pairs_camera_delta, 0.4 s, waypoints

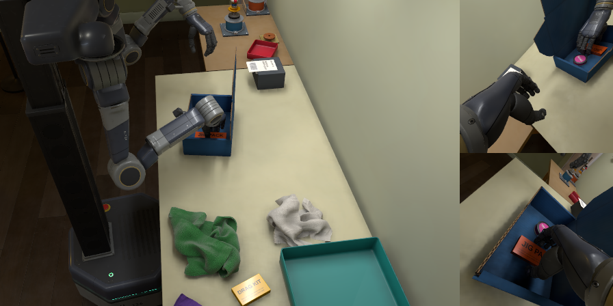R -72 -59 1530, -1 72 69, 5 -69 72, 57, tips 15 10 124, 21 83 126, 4 82 125, -12 83 122, -28 85 109. L -114 -394 1687, -8 84 54, -92 -27 28, 40, tips 15 -20 124, 21 -74 125, 4 -75 125, -12 -75 122, -28 -77 109. Base. Camera 1034, 0 -72 -69

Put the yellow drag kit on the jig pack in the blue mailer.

R: position x=-2 y=-50 z=-54 rotation rx=-0.1 ry=+0.0 rz=+0.0 grip=+5 thumb thumb_x=+0 thumb_y=-4 thumb_z=+0 index index_x=+0 index_y=+5 index_z=-1 middle middle_x=+0 middle_y=+5 middle_z=+0 ring ring_x=+0 ring_y=+5 ring_z=+0 little little_x=+0 little_y=+4 little_z=+0 | L: position x=+0 y=+0 z=+0 grip=-1 thumb thumb_x=+0 thumb_y=+0 thumb_z=+0 index index_x=+0 index_y=+0 index_z=+0 middle middle_x=+0 middle_y=+0 middle_z=+0 ring ring_x=+0 ring_y=+0 ring_z=+0 little little_x=+0 little_y=+1 little_z=+0 | base forward=+0 left=+0 turn_left=+0.0
